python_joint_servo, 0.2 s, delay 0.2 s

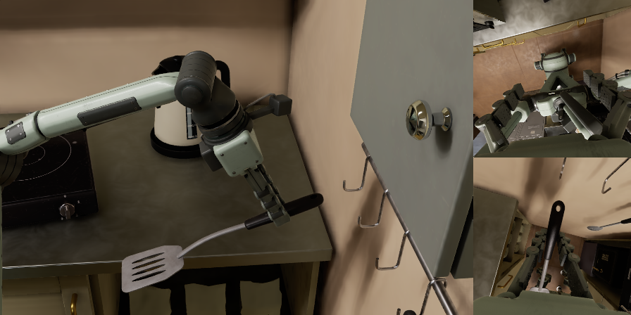R joints 135 -5 65 88 49 85 165, 265 -622 290, 2 -47 -88, -100 -5 0, 23. L joints 167 8 -116 65 -16 115 -124, 334 -2 365, 0 0 -100, 0 -100 0, 116. Torso joints 251. Camera -414 -486 842, 82 -9 -56, -10 -99 2
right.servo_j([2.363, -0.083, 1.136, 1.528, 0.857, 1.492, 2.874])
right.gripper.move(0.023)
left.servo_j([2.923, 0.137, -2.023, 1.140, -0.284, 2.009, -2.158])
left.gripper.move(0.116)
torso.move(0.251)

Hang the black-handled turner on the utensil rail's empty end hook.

right.servo_j([2.407, 0.017, 1.120, 1.321, 0.860, 1.569, 2.938])
right.gripper.move(0.000)
